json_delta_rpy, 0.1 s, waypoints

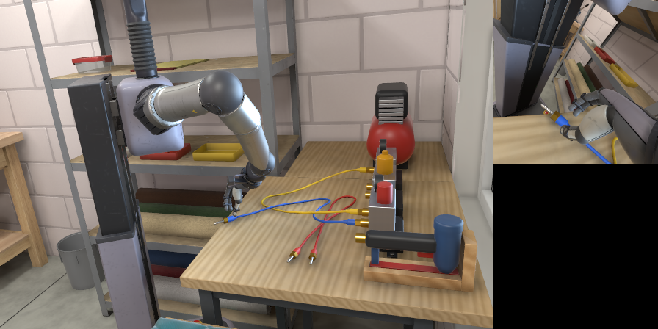R 233 -148 37, -27 -3 -96, -29 96 5, 26, tips 12 20 104, 20 59 105, 6 58 105, -8 34 55. Base. Camera 118 -1261 558, 15 93 -33, 98 -19 -10

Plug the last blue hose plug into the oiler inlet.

{"arm": {"position": {"x": -4.4, "y": -0.7, "z": -25.0}, "rotation": {"roll": 0.0, "pitch": -0.1, "yaw": -0.3}, "grip": 0.33, "thumb": {"thumb_x": 0.2, "thumb_y": 0.1, "thumb_z": 0.0}, "middle": {"middle_x": 0.0, "middle_y": -0.1, "middle_z": 0.0}, "ring": {"ring_x": 0.0, "ring_y": 0.0, "ring_z": 0.1}}, "base": {"forward": -0.1, "left": 0.0, "turn_left": 0.0}}
